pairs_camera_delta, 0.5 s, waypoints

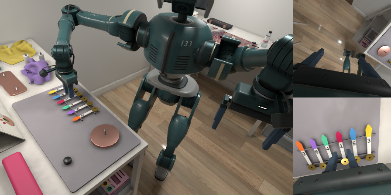R -363 -21 913, -11 76 64, -71 -51 49, 30. L 227 87 470, -12 75 65, -90 -36 26, 110. Base. Camera 664, 12 -75 -65

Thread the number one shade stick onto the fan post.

R: position x=-1 y=+15 z=+16 rotation rx=+0.1 ry=-0.2 rz=-0.2 | L: position x=-1 y=-1 z=+0 | base forward=+0 left=+0 turn_left=+0.0
